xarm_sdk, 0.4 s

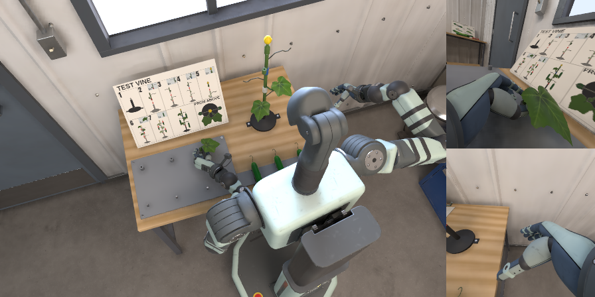R 391 -388 905, 20 62 -76, 82 -53 -22, 81, tips 13 -10 103, 18 89 104, 3 90 105, -11 90 102. L 505 156 759, 89 -26 -38, -35 -92 -17, 12, tips 12 -22 104, 13 -57 105, 5 -36 62, -8 -33 56. Base. Camera -189 280 2091, 44 -14 -89, -43 -90 -7
right.set_servo_cartesian([391.1, -387.7, 904.9, -164.0, -37.8, 47.0])
right.set_gripper_position(850)
right.move_thumb(12.6, -10.4, 103.3)
right.move_index(17.8, 89.0, 104.3)
right.move_middle(3.3, 89.6, 105.3)
right.move_ring(-10.5, 89.9, 102.2)
left.set_servo_cartesian([505.3, 156.0, 758.9, -155.6, -65.4, -43.1])
left.set_gripper_position(124)
left.move_thumb(12.3, -22.2, 104.2)
left.move_index(13.0, -56.7, 105.0)
left.move_middle(5.3, -36.3, 62.0)
left.move_ring(-8.1, -33.4, 55.6)
base.move(0.0, 0.0, 0.0)

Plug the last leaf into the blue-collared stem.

right.set_servo_cartesian([391.1, -387.6, 904.9, -164.1, -37.9, 47.0])
left.set_servo_cartesian([505.2, 156.0, 758.7, -155.6, -65.3, -43.0])
left.set_gripper_position(57)
left.move_thumb(12.3, -26.1, 104.2)
left.move_index(13.0, -52.7, 105.0)
left.move_middle(5.2, -36.3, 62.1)
left.move_ring(-8.1, -33.2, 55.4)
base.move(-0.1, -0.1, 0.0)
